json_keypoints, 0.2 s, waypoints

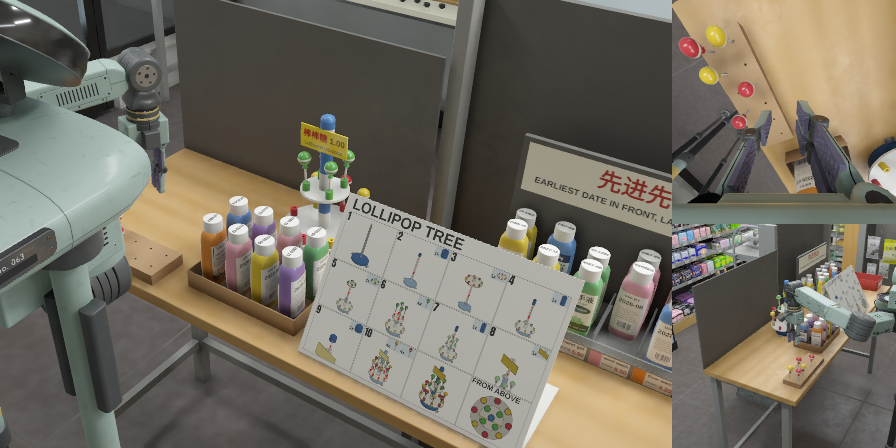R 606 214 147, -2 2 -100, 89 -46 -3, 31. Base. Camera -383 -745 946, 74 39 -55, 49 -87 4
{"arm": {"points": [609.2, 210.8, 267.1, 583.4, 225.5, 148.0, 629.0, 201.9, 146.3]}, "base": [0.0, 0.0, 0.000]}

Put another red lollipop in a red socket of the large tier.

{"arm": {"points": [568.4, 236.8, 255.8, 551.6, 260.9, 136.6, 595.4, 233.9, 136.1]}, "base": [-0.1, 0.0, 0.000]}
